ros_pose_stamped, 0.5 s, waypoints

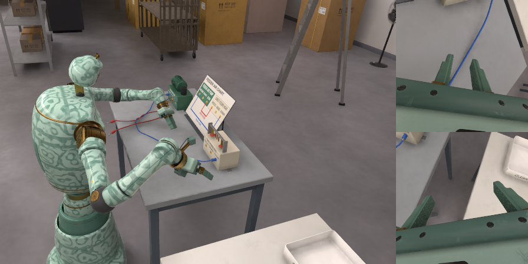R 412 -577 294, 68 9 -73, 39 -88 25, 110. L 567 54 120, 21 -68 -70, -70 -61 37, 32. Base. Camera -49 -1435 1072, 40 76 -52, 90 -44 5
right_pose: {position: {x: 0.4116, y: -0.5775, z: 0.2938}, orientation: {x: 0.900, y: 0.236, z: 0.364, w: 0.043}}
right_gripper: {position: 0.1100}
left_pose: {position: {x: 0.5673, y: 0.0537, z: 0.1198}, orientation: {x: 0.865, y: -0.324, z: 0.234, w: 0.304}}
left_gripper: {position: 0.0322}
base: {forward: 0.0000, left: 0.0000, turn_left: 0.000}

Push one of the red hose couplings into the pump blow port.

right_pose: {position: {x: 0.4117, y: -0.5767, z: 0.2943}, orientation: {x: 0.900, y: 0.236, z: 0.364, w: 0.043}}
left_pose: {position: {x: 0.5674, y: 0.0544, z: 0.1196}, orientation: {x: 0.865, y: -0.324, z: 0.234, w: 0.305}}
base: {forward: 0.0122, left: 0.1518, turn_left: 0.045}
